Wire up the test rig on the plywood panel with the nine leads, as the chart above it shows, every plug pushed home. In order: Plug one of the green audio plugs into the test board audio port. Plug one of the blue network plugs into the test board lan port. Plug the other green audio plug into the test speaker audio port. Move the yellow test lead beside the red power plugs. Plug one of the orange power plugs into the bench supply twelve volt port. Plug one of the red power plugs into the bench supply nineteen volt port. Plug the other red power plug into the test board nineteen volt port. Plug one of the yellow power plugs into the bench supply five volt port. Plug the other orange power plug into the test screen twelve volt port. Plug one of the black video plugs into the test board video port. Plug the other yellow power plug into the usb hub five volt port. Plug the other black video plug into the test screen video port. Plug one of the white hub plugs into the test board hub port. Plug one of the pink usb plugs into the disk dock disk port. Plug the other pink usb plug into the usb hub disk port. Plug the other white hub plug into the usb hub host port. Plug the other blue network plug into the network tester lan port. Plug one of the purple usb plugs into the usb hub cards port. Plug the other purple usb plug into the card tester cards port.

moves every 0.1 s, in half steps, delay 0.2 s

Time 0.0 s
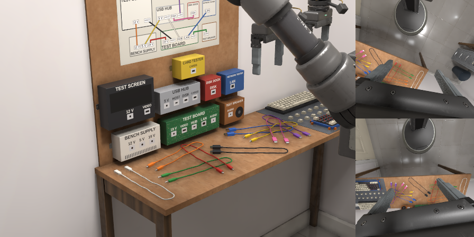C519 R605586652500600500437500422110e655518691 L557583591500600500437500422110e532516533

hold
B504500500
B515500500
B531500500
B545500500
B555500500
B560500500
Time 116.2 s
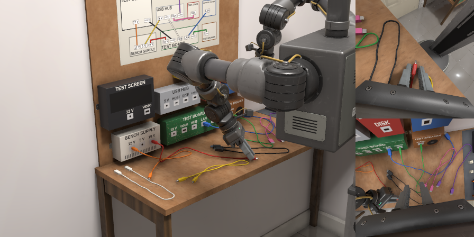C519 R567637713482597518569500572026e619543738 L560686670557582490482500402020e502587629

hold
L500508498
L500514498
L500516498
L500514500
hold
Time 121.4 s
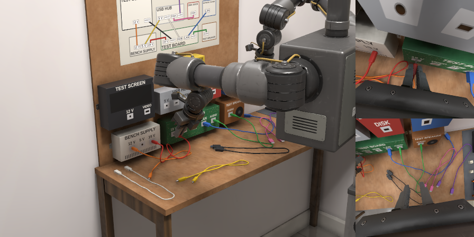C519 R567637713482597518569500572026e619543738 L492673696462582544576500565010e490590618

L489500513
L487500515
L484500518
L482500521
L481500523
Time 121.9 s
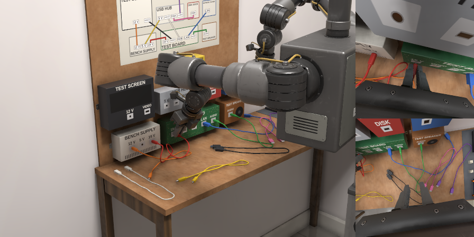C519 R567637713481597518569500572026e619543738 L491673698463583543576500565010e491590618

L482500521
L479500525
L476500528
L495506505500500500500
hold
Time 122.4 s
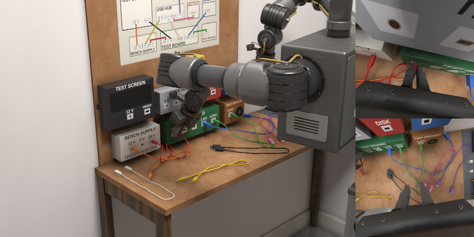C519 R567636712481596519569500572026e619543738 L491673698464583542576500565010e492590619

hold
hold
hold
hold
L498502502500500500500
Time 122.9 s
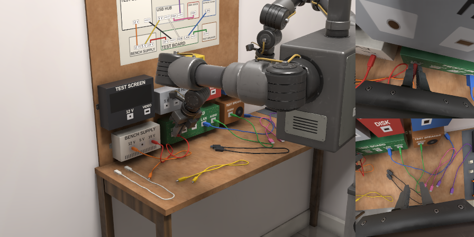C519 R567637713482597518569500572026e619543738 L491673698463583542576501565010e491590619

hold
hold
hold
L500500500
hold
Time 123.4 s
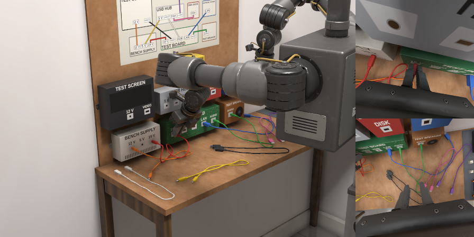C519 R567637713482597518569500572026e619543738 L491673698463583542576501565010e491590619

hold
hold
L500500500500500500510
hold
hold
hold
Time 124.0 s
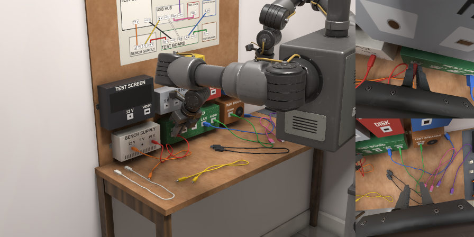C519 R567637713482597518569500572026e619543738 L491673698463583542576501565020e491590619

hold
L503490495
L508476490
L514466470500488500500
L518464446500472500500
L518476428500454500500e517470519
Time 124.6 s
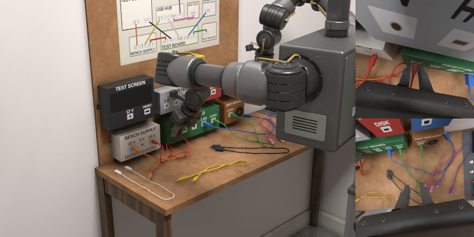C519 R567637713482597518569500572026e619543738 L492670697463583542576501565020e490587618

L518490416500442500500e535456537
L514504411500436500500e550448548
L513510407500432502500e556448547
L511510407498432502500e557454544
L511512405498432500500e559460542
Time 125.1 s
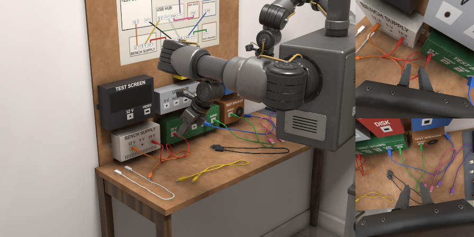C519 R567637713482597518569500572026e619543738 L496667678450583524542500591020e498577625

L513514405498430500500e555460535
L513512405498430500500e550468530
L513512407498432500500e536482521
L513512407498432500500e524486513
L514514411498436500500e505500503
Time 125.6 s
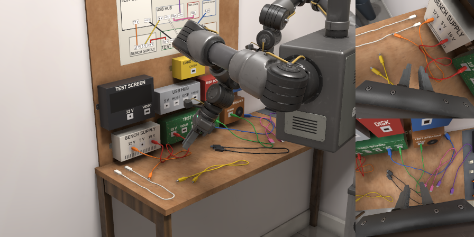C519 R567637713482597518569500572026e619543738 L500670656444583493488500599020e509569632

L512514419498440500500e495504497
L510522438498454500500e496510499
L506528464500472500500e501516504
L504524483e503518505
L501514496500496500500
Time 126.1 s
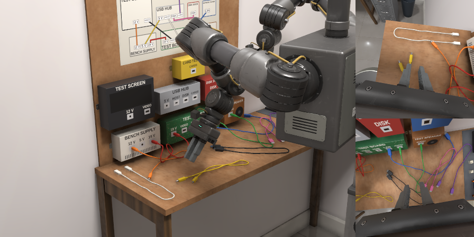C519 R567637713482597518569500572026e619543738 L502675637453582467443500582020e510570633

L500504498
hold
hold
L491508496
L483520489
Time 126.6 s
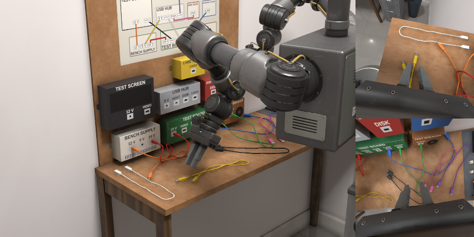C519 R567637713482597518569500572026e619543738 L503676636454582467441500581020e510571633

L473532482
L470540478
L473536482
L482528486
L490514494
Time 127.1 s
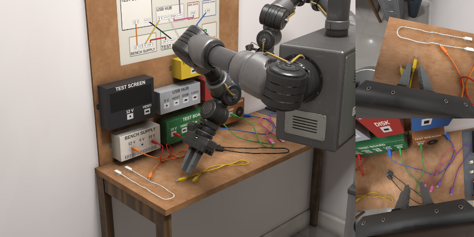C519 R567637713482597518569500572026e619543738 L497683633454582466441500581020e505577631

hold
hold
L500500500500502500490
hold
hold
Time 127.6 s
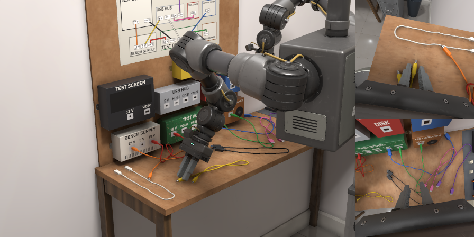C519 R567637713482597518569500572026e619543738 L496686632453582467442500581017e505579631

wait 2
L500506500
L500512500
L500516500
hold
L500510498
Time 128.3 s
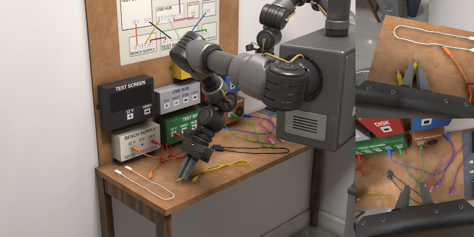C519 R567637713482597518569500572026e619543738 L496687632453582467442500581011e505580631

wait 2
L500512498500500498495
L500512498500500498495
L500512498500500498495
hold
L500500498
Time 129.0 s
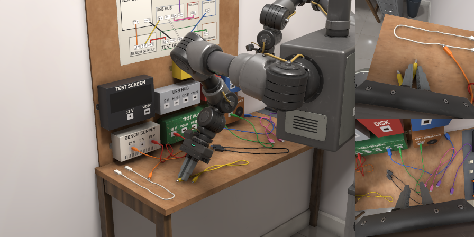C519 R567637713482597518569500572026e619543738 L496687632453581466442500582010e505580631

L500480498
L493458506502508498500e499454494
L484442520500524500500
L475444534500544500500
L467460545500558500500e483466481
L460472550500566502500e474478475
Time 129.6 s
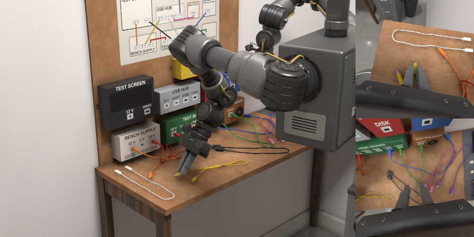C519 R567637713482597518569500572026e619543738 L493677635449582474455501589010e505570630

L456480551500568502500e469480470
L459478553502568502500e455482457
L461476552502568500500e444486445
L461478554500568500500e425500425
L459478555500570500500e415512407
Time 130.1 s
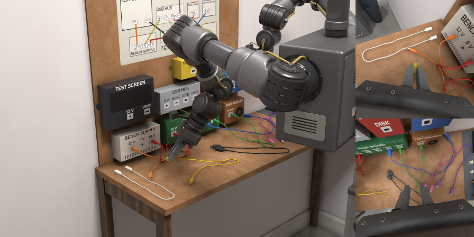C519 R567637713482597518569500572026e619543738 L484671647443582505510500600010e496565621

L459484553502570500500e407532388
L460488550502568500500e416534384
L459502553502564500500e431546395
L456518557502558500500e448556416
L457528555502542502500e472546449
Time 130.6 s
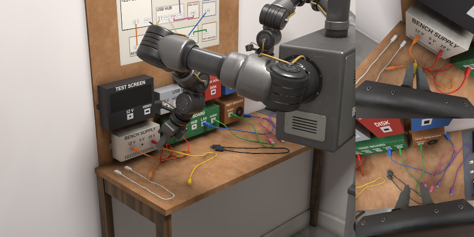C519 R567637713482597518569500572026e619543738 L475668659453582533557500582010e477571597

L463526545502524502500
L477516532
L491510514
hold
hold
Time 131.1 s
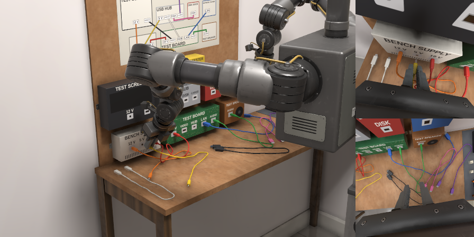C519 R567637713482597518569500572026e619543738 L466673670462581544576500565010e474579592

hold
L500500500
L497500503
L494498508
L492500508
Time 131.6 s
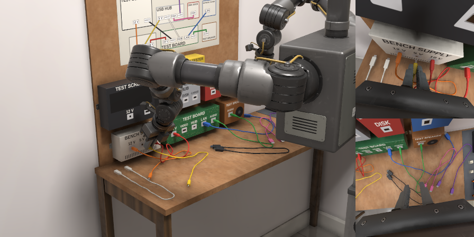C519 R567637713482597518569500572026e619543738 L466673670462581544576500565010e474579592

L492500510
L492500508
L492500510
L490498510
L489498513
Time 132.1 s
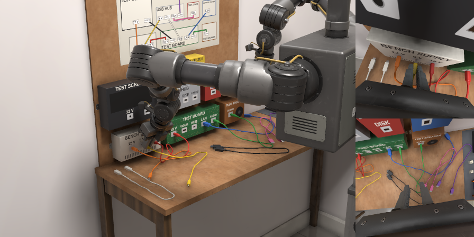C519 R567637713482597518569500572026e619543738 L464673672462582544576500565010e474579593

L485498516
L484498518
L482498521
L479498523
L476498528
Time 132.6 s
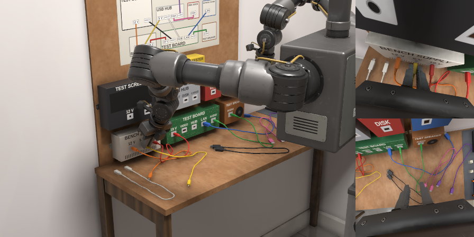C519 R567637713481597518569500572026e619543738 L464673672463583543576500565010e475579594

R497504505 L474500531
R495504505 L498504502500500500500
L502504498
hold
hold
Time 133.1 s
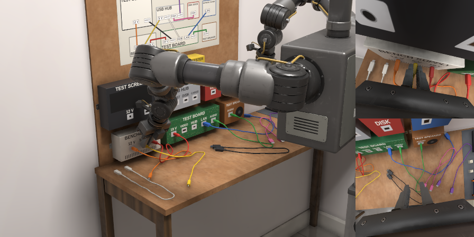C519 R567637713482597518569500572026e619543738 L463673673464583542576500565010e475579594

L500504500
R498500500
L500504500500500498510
hold
L502504498
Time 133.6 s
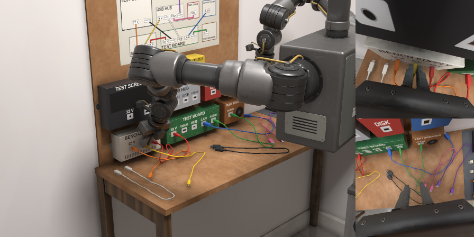C519 R567637713482597518569500572026e619543738 L463673673463583543576500565010e475580594

hold
L503492495
L508474490
L514462482500492500500
L518458471500474500500
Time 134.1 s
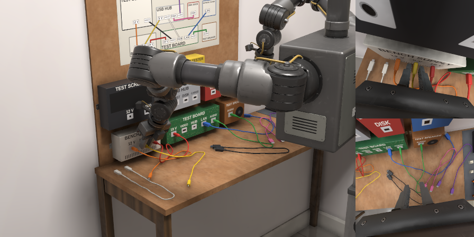C519 R567637713482597518569500572026e619543738 L463673673464583542576500565020e474579593

L519470465498456500500
L515484466498442500500e529486555
R502500502 L511496469498434502512e538496569
L509502469500430502500e544502576
L511504467500428502500e550496577
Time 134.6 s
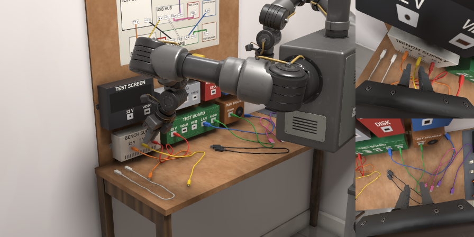C519 R567637713482597518569500572026e619543738 L467666665453583529553500585020e479574601

R498500498 L510504463498428500500e562478580
L510502463498428500500e567472579
R500500500 L508504465498428502500e558488565
L509508469498430502500e552504556
L509512469498430500500e546512547
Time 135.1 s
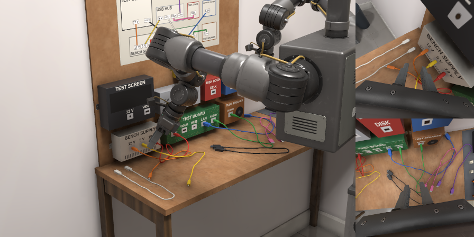C519 R567637713482597518569500572026e619543738 L470666656444583494490500600032e492570618

L509514469498430500500e545514543
L509516467500430500500e540518538
L509518469500432502500e532530532
L508518472498436500500e521538522
L507524476498448500500
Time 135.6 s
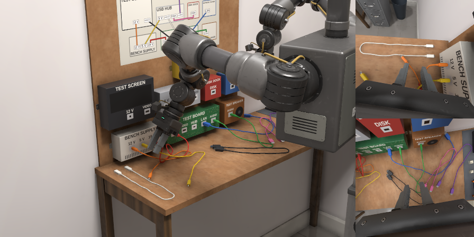C519 R567637713482597518569500572026e619543738 L472670649455582466441501581032e502574628

L505530485500464500500
L502532491500482500500
L501518496
hold
L500500500
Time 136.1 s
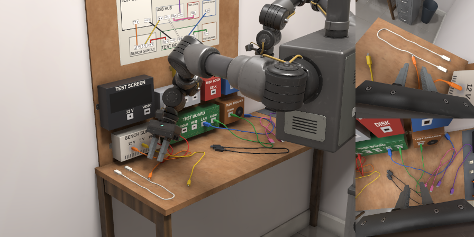C519 R567637713482597518569500572026e619543738 L473676645468582452418501557032e504584630

hold
hold
L494508493500498500500
L491518486
L484532477500498502500
L482540473
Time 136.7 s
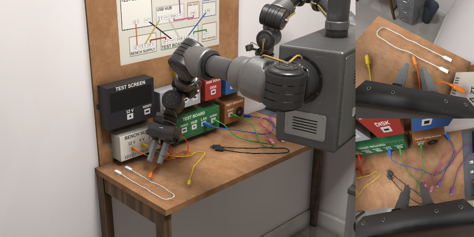C519 R567637713482597518569500572026e619543738 L472679643468582452417501556032e503585630

L482538475
L487530480
L493516489
hold
hold
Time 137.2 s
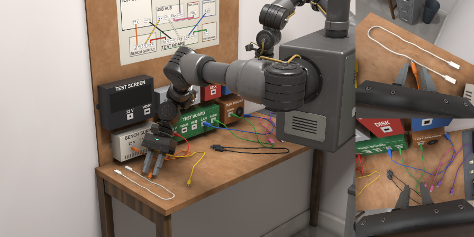C519 R567637713482597518569500572026e619543738 L469686639468582452417500556032e500590627

L500500502500500500478
L500500500
hold
hold
hold
L500506500
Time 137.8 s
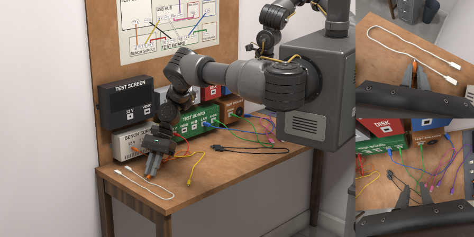C519 R567637713482597518569500572026e619543738 L468686639468582452417500556010e500590627

L500512500
L500514500
L500516502
hold
L500512500
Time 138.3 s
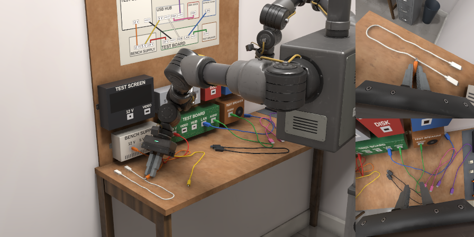C519 R567637713481597518569500572026e619543738 L468687639468581452417500556011e500591627

hold
hold
R498500500 L500512500502500498495
L500512500502500498495
L500512502502502498495
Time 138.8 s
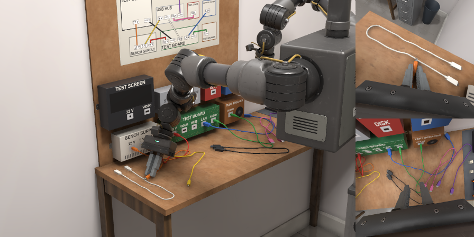C519 R567637713482597518569500572026e619543738 L469687639468581452417500555010e500592627

hold
L500504502
L500484502
L499456504502508500500
L495426507500524500500
L494416512500542500500
